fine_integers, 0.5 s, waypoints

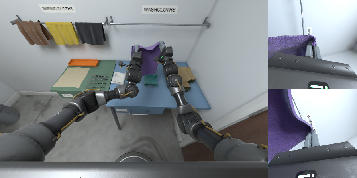R 785 -184 1195, 91 19 37, -35 -14 93, 3. L 722 -17 1200, 95 -8 30, -31 -19 93, 4. Base. Head 0 50. Camera 127 0 1504, 64 0 -77, 0 -100 0
78526,-18442,119528,8882,10230,15999,295,72153,-1709,119991,11318,8359,14501,421,0,0,0,-3,8781

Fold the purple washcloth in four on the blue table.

78526,-18440,119534,8888,10228,16007,331,72159,-1714,119988,11338,8362,14513,0,-18,0,5,20,8781
